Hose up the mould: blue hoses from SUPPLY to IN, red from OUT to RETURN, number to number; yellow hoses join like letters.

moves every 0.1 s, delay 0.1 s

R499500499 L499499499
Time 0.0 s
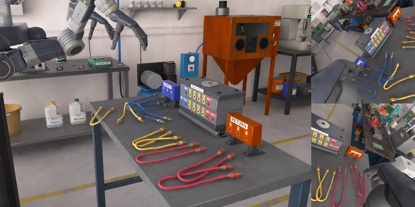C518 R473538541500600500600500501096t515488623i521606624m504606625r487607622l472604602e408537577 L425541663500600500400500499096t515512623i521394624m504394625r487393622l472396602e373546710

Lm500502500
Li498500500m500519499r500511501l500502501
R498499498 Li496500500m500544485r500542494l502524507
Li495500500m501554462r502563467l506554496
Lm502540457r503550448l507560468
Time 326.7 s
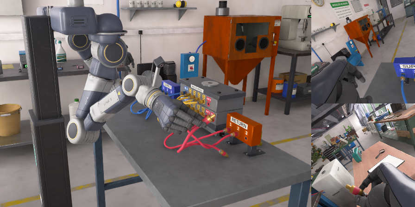C518 R528573437593535488487500401005t517531625i516558626m507545563r490543556l478542551e434607500 L462590701537591520464534413019t515477624i515429626m507456574r490459566l478461559e450600611

R481472474499497488500e481490484
R482473474499497493500e479485472
R484473476500497497500e477480464
R488478482500498499500e482481471
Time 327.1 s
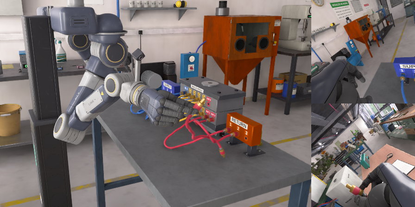C518 R521560426597521492492500400005t517531625i516558625m507545563r490543556l478542551e425602492 L462590701537591520464534413019t515477624i515429626m507456574r490459566l478461559e450600611

R491486488e488486483
R495493494
hold
hold
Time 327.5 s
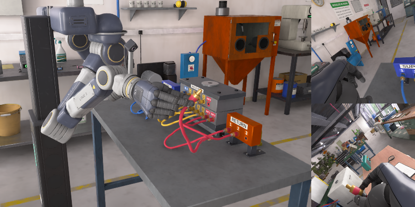C518 R518555422598521493493500400005t517531625i516558625m507545563r490543556l478542551e419595483 L462590701537591520464534413019t515477624i515429626m507456574r490459566l478461559e450600611

hold
hold
hold
R498501500
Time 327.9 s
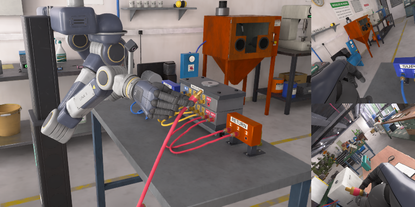C518 R518555422598521493493500400005t514532624i516558625m507545563r490543556l478542551e419596483 L462590700537591520464534413019t515477624i515429626m507456574r490459566l478461559e450600611

hold
hold
hold
hold
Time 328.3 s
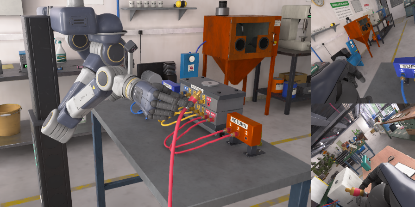C518 R518555422598521493493500400005t513532624i516558625m507545563r490543556l478542551e419596484 L462590701537591520464534413019t515477624i515429626m507456574r490459566l478461559e450600611

Rt506526490i504477490
hold
hold
hold
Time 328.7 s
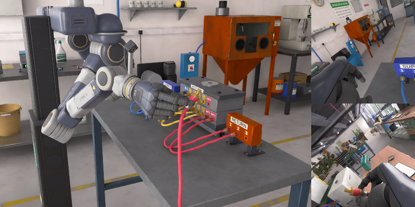C518 R518555422598521493493500400004t514532624i519558626m507545563r490543556l478542551e419596484 L462590700537591520464534413019t515477624i515429626m507456574r490459566l478461559e450600611

hold
hold
Rt507526490
hold
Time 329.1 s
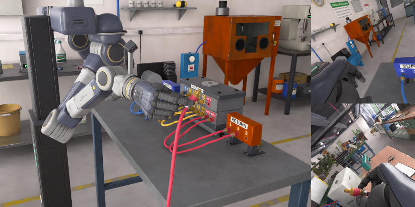C518 R518555422598521493493500400004t513532624i519558626m507545563r490543556l478542551e419596484 L462590701537591520464534413019t515477624i515429626m507456574r490459566l478461559e450600611

hold
hold
Rt508526490
hold
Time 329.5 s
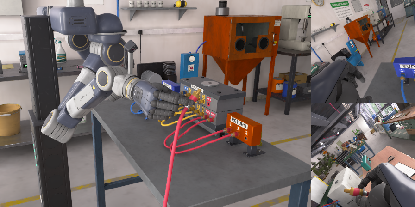C518 R518555422598521493493500400004t514532624i519558626m507545563r490543556l478542551e419596484 L462590701537591520464534413019t515477624i515429626m507456574r490459566l478461559e450600611

hold
hold
hold
hold
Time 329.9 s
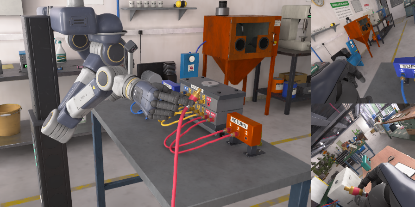C518 R518555422598521493493500400005t517532624i519558626m507545563r490543556l478542551e419596484 L462590701537591520464534413019t515477624i515429626m507456574r490459566l478461559e450600611

hold
hold
hold
hold
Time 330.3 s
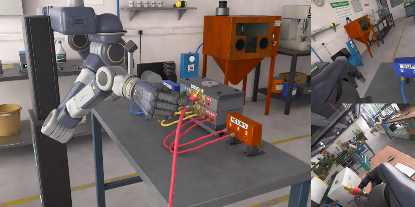C518 R518555422598521493493500400005t517532624i519558626m507545563r490543556l478542551e419596484 L462590701537591520464534413019t515477624i515429626m507456574r490459566l478461559e450600611

R499497500t506527490 L499497500
R499492500e500493500 L499492500e500493500
R499486500e500486502 L499486500e499486499
R499481499e500480501 L499481500e500481499
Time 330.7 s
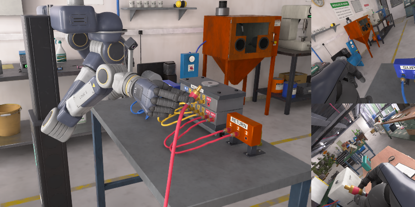C518 R518553422598521493493500400005t519532625i519558626m507545563r490543556l478542551e419594483 L462587701537591520464534413019t515477624i515429626m507456574r490459566l478461559e450598612

R498476499e499478497 L499477499e502478501
R498473500e499476494 L499473499e503477504
R499476500e499478497 L499476500e502478503
R499479500e500480500 L499480500e500480500
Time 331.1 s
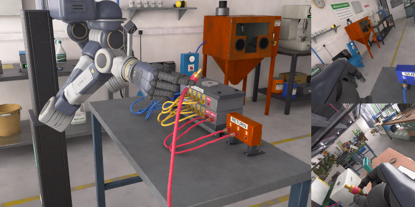C518 R518542422598521493493500400005t520532625i519559626m507545563r490543556l478542551e419585482 L462576700537591520464534413019t515477624i515429626m507456574r490459566l478461559e451589612

R499480500e500480501 L499481500e500480500
R499480500e500480501 L498480500e500480500
R499480500e500480501 L499479500e500480500
R499480500e500480501 L499480500e499480500
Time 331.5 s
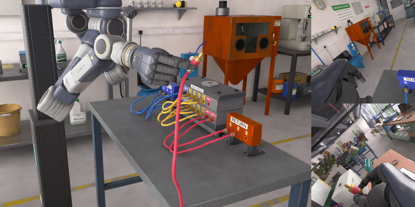C518 R518533422598521493493500400005t520532625i519559626m507545563r490543556l478542551e419576482 L462568700537591520464534413019t515477624i515429626m507456574r490459566l478461559e451580613

R499479499e500479500 L499479500e500480500
R499479499e500479500 L499479500e500480500
R499479500t502526490e500479500 L499479500e500480500
R498480500e500480501 L498480500e500480500
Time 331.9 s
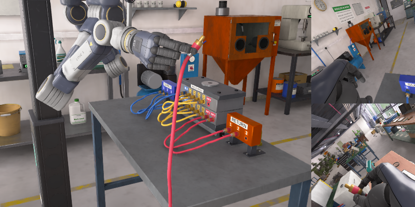C518 R518524422598521493493500400004t520532625i519559626m507545563r490543556l478542551e419566482 L462558701537591520464534413019t515477624i515429626m507456574r490459566l478461559e451570613

R498481500e500481502 L498482500e499481499
R499485500e501483506 L499486500e497483496
R499491500e501489506 L499492500e497489496
L499497499
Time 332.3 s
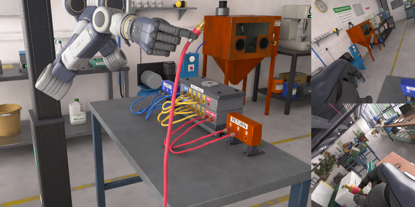C518 R518517422598521493493500400004t520532625i519559626m507545563r490543556l478542551e419558483 L462551701537591520465534413019t515477624i515429626m507456574r490459566l478461559e450562612

hold
hold
hold
hold
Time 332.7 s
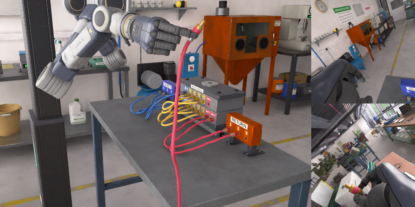C518 R518516422598521493493500400004t520532625i519559626m507545563r490543556l478542551e419557484 L462551700537591520464534413019t515477624i515429626m507456574r490459566l478461559e450561611

hold
hold
hold
hold
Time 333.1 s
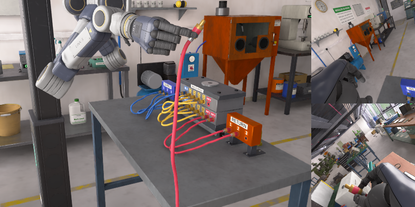C518 R518516422598521493493500400004t520532625i519559626m507545563r490543556l478542551e419557484 L462551700537591520464534413019t515477624i515429626m507456574r490459566l478461559e450561611

R503498503499499499500
R509497508499497498500
R517494514499495497500
R523492519498494496500
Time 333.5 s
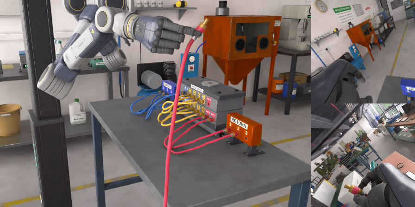C518 R521516424598519496496499400004t520532625i519559626m507545563r490543556l478542551e420558483 L462551700537591520464534413019t515477624i515429626m507456574r490459566l478461559e450561611

R527491522498493495500
R528490524498492494500
R529490524498492494500
R529490524498492494500
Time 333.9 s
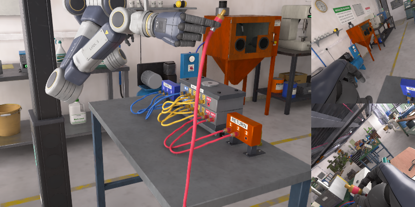C518 R534511435599511507507496400004t520532625i519559626m507545563r490543556l478542551e427560480 L462551700537591520464534413019t515477624i515429626m507456574r490459566l478461559e450561611

R528490523498492494500
R528491523499492494500
R528490524499492494500
R527490524499492494500
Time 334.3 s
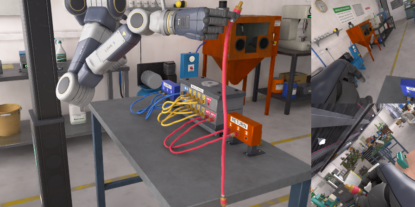C518 R548507446598503519519492402004t520532625i519559626m507545563r490543556l478542551e436563477 L462551700537591520464534413019t515477624i515429626m507456574r490459566l478461559e450561611

R524492525498491494500
R519494526498491495500
R513496528498491496500
R509497530498490496500
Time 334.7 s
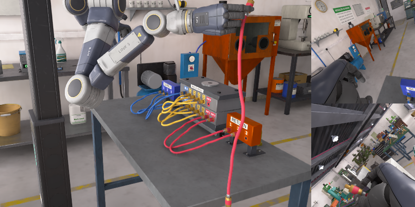C518 R558504458595496532531488406004t520532625i519559626m507545563r490543556l478542551e444563473 L462551700537591520464534413019t515477624i515429626m507456574r490459566l478461559e450561611

R507498531498490496500
R507499532498490496500
R507499532498490495500
R508499531498490495500
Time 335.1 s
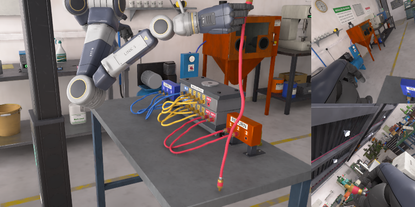C518 R562503473588491546544483412004t520532625i519559626m507545563r490543556l478542551e446564474 L462551700537591520464534413019t515477624i515429626m507456574r490459566l478461559e450561611

R508499531498490496500
R507498531498490496500
R507498531498490496500
R507499531498490496500
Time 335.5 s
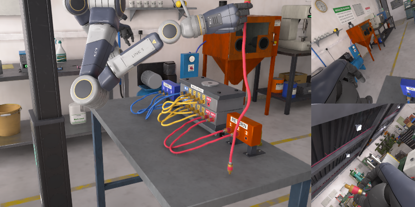C518 R566503488579487560556477420004t520532625i519559626m507545563r490543556l478542551e448564472 L462551700537591520464534413019t515477624i515429626m507456574r490459566l478461559e450561611

R507499529499490496500t501526490
R506498527499491496500
R504499521499493497500
R502499513500496498500
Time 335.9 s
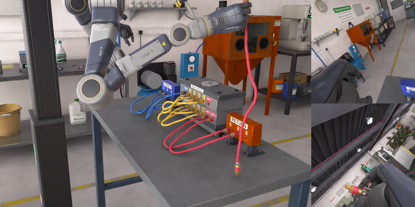C518 R569502501569484571565472430004t519532625i519559626m507545563r490543556l478542551e453562469 L462551700537591520464534413019t515477624i515429626m507456574r490459566l478461559e450561611

R500499506500498499500
hold
hold
hold
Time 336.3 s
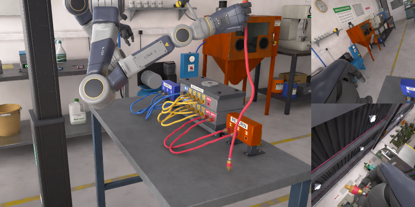C518 R570502504567483572567471432004t519532625i519559626m507545563r490543556l478542551e455562468 L462551700537591520464534413019t515477624i515429626m507456574r490459566l478461559e450561611

hold
hold
hold
R499498500
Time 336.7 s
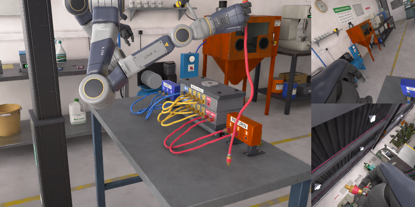C518 R570502503567484572567471432004t519532625i519559626m507545563r490543556l478542551e455562468 L462551700537591520464534413019t515477624i515429626m507456574r490459566l478461559e450561611

hold
hold
R498499499
hold
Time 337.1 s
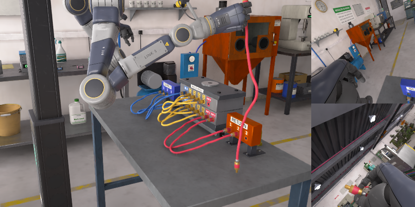C518 R570502503567484572567471432004t519532625i519559626m507545563r490543556l478542551e455562468 L462551700537591520464534413019t515477624i515429626m507456574r490459566l478461559e450561611

hold
hold
hold
hold
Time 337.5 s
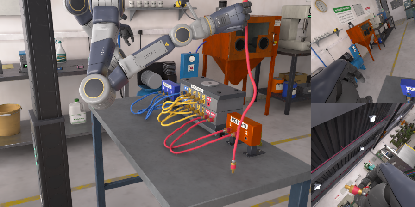C518 R570502503567484572567471432004t519532625i519559626m507545563r490543556l478542551e455562468 L462551700537591520464534413019t515477624i515429626m507456574r490459566l478461559e450561611

hold
hold
R498499500
hold
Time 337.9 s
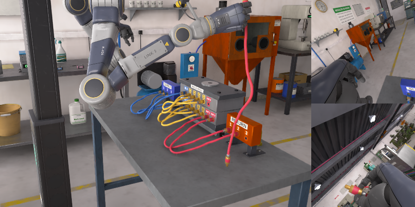C518 R570502503567484572567471432004t519532625i519559626m507545563r490543556l478542551e455562468 L462551700537591520464534413019t515477624i515429626m507456574r490459566l478461559e450561611

hold
hold
hold
hold
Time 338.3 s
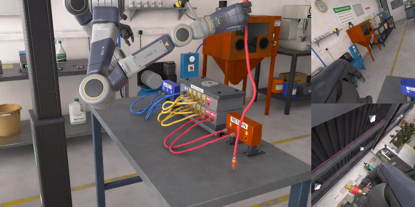C518 R570502503567484572567471432004t519532625i519559626m507545563r490543556l478542551e455562468 L462551700537591520464534413019t515477624i515429626m507456574r490459566l478461559e450561611

hold
hold
hold
Rt503526490
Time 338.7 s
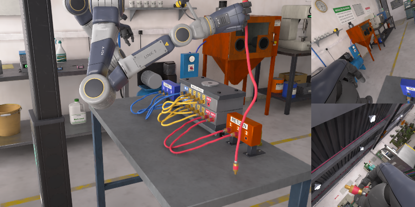C518 R570502503567483572567471432004t519532625i519559626m507545563r490543556l478542551e455562468 L462551700537591520464534413019t515477624i515429626m507456574r490459566l478461559e450561611

hold
hold
hold
hold
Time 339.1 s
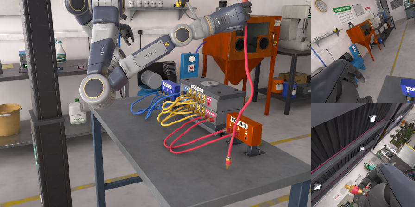C518 R570502503567484572567471432004t519532625i519559626m507545563r490543556l478542551e455562468 L462551700537591520464534413019t515477624i515429626m507456574r490459566l478461559e450561611

hold
hold
hold
hold
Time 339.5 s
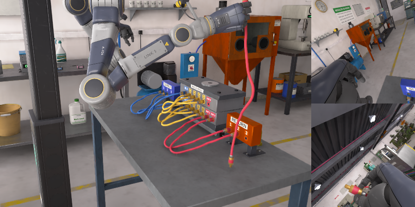C518 R570502503567484572567471432004t519532625i519559626m507545563r490543556l478542551e455562468 L462551700537591520464534413019t515477624i515429626m507456574r490459566l478461559e450561611

hold
hold
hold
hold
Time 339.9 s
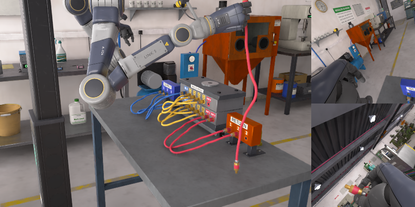C518 R570502503567484572567471432004t519532625i519559626m507545563r490543556l478542551e455562468 L462551700537591520464534413019t515477624i515429626m507456574r490459566l478461559e450561611

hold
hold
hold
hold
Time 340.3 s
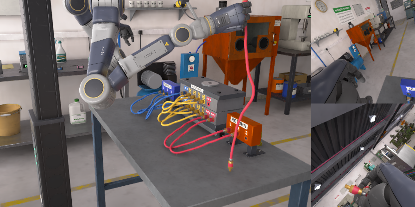C518 R570502503567484572567471432004t519532625i519559626m507545563r490543556l478542551e455562468 L462551700537591520464534413019t515477624i515429626m507456574r490459566l478461559e450561611

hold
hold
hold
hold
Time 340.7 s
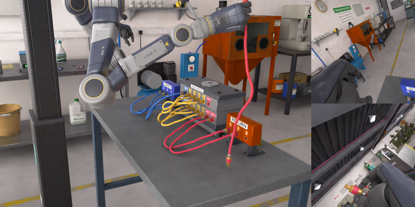C518 R570502503567484572567471432004t519532625i519559626m507545563r490543556l478542551e455562468 L462551700537591520464534413019t515477624i515429626m507456574r490459566l478461559e450561611

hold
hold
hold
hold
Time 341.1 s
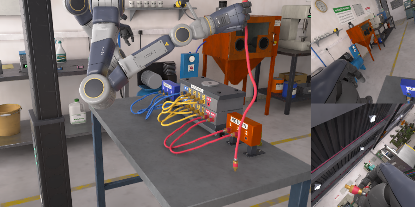C518 R570502503567484572567471432004t519532625i519559626m507545563r490543556l478542551e455562468 L462551700537591520464534413019t515477624i515429626m507456574r490459566l478461559e450561611

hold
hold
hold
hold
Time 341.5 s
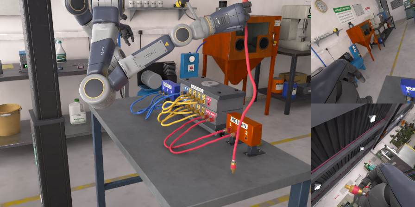C518 R570502503567484572567471432004t519532625i519559626m507545563r490543556l478542551e455562468 L462551700537591520464534413019t515477624i515429626m507456574r490459566l478461559e450561611

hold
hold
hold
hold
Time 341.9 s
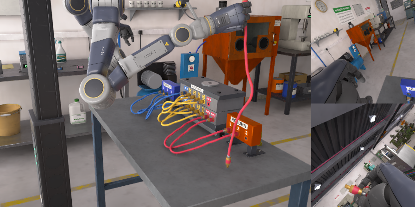C518 R570502503567484572567471432004t519532625i519559626m507545563r490543556l478542551e455562468 L462551700537591520464534413019t515477624i515429626m507456574r490459566l478461559e450561611

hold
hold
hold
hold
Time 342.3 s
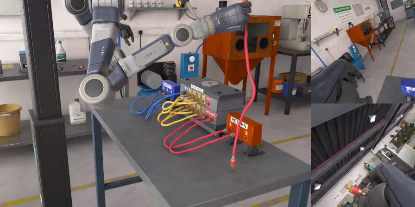C518 R570502503567484572567471432004t519532625i519559626m507545563r490543556l478542551e455562468 L462551700537591520464534413019t515477624i515429626m507456574r490459566l478461559e450561611

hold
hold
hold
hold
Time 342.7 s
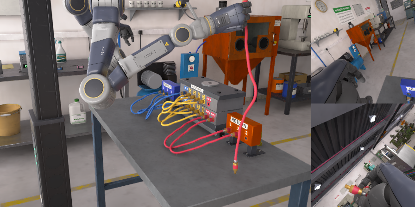C518 R570502503567484572567471432004t519532625i519559626m507545563r490543556l478542551e455562468 L462551700537591520464534413019t515477624i515429626m507456574r490459566l478461559e450561611

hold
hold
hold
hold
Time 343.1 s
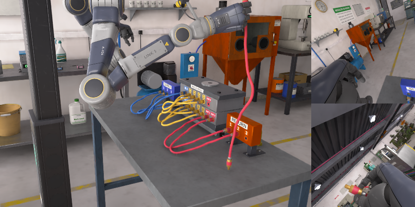C518 R570502503567484572567471432004t519532625i519559626m507545563r490543556l478542551e455562468 L462551700537591520464534413019t515477624i515429626m507456574r490459566l478461559e450561611

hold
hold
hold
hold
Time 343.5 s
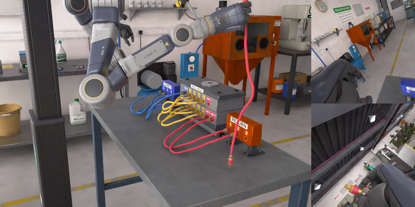C518 R570502503567484572567471432004t519532625i519559626m507545563r490543556l478542551e455562468 L462551700537591520464534413019t515477624i515429626m507456574r490459566l478461559e450561611

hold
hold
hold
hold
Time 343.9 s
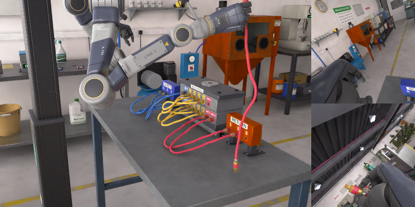C518 R570502503567484572567471432004t519532625i519559626m507545563r490543556l478542551e455562468 L462551700537591520464534413019t515477624i515429626m507456574r490459566l478461559e450561611

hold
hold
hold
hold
